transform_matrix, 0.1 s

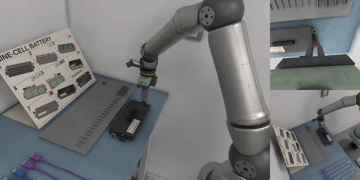R 434 -285 850, 0 0 -100, 0 -100 0, 14. Camera 229 459 1379, 27 -80 -54, -93 -37 8
matrix: 1.000 0.004 0.001 0.434 0.004 -1.000 0.000 -0.285 0.001 0.000 -1.000 0.850; gripper: 0.014

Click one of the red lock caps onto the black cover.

matrix: 1.000 0.004 0.001 0.433 0.004 -1.000 0.000 -0.285 0.001 0.000 -1.000 0.846; gripper: 0.007
